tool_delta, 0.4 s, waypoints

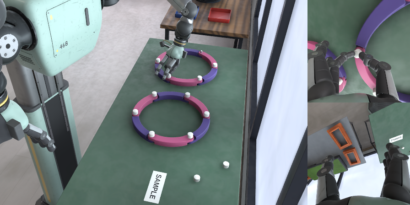R -268 496 426, 0 100 0, 52 0 85, 126, tips 0 -75 145, 23 74 147, 0 74 147, -23 74 147. L 82 887 1343, -27 94 -20, 58 33 75, 8, tips 0 9 141, 23 -78 145, 0 -17 145, -23 -78 145. Base. Camera 934, 0 62 78, 100 -1 0

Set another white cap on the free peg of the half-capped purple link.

R498503499500500500500 L501500498499500500502t500501500i500500500m500499500r500500500 B500500500
